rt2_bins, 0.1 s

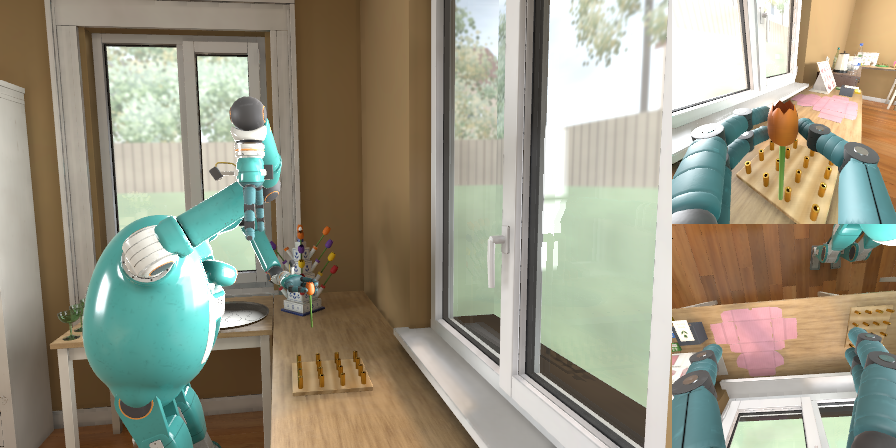R 288 -418 556, 0 0 -100, 0 100 0, 126, tips 0 -75 146, 12 74 147, -12 74 147. L 426 200 266, 53 -84 -6, -85 -53 -1, 25, tips 0 21 145, 12 -20 146, -12 -20 146. Base. Camera 366 -1341 656, 10 99 -10, 99 -11 -2

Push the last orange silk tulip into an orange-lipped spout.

0 128 128 128 128 128 128 0 128 128 128 128 128 128 128 128 128 123 150 134 126 125 136 235 128 128 128 128 128 128 128 128 128 128 128 128
